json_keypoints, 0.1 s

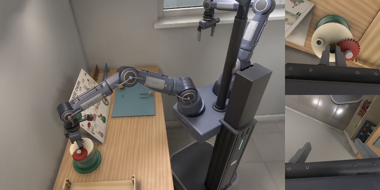R 381 -230 338, 0 0 -100, 0 100 0, 110. L 139 796 159, 0 0 -100, -98 18 0, 13. Base. Camera -600 794 1001, 68 -34 -65, -50 -86 -7
{"right": {"points": [380.9, -230.2, 457.6, 380.7, -295.2, 337.7, 380.9, -165.2, 337.6]}, "left": {"points": [139.0, 795.7, 278.7, 123.2, 798.9, 158.6, 155.2, 792.9, 158.7]}, "base": [0.0, 0.0, 0.000]}

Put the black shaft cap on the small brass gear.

{"right": {"points": [381.0, -230.1, 457.6, 380.7, -295.1, 337.6, 380.9, -165.1, 337.6]}, "left": {"points": [139.4, 795.8, 277.5, 118.7, 799.7, 157.5, 160.5, 792.1, 157.5]}, "base": [0.1, -0.1, 0.000]}
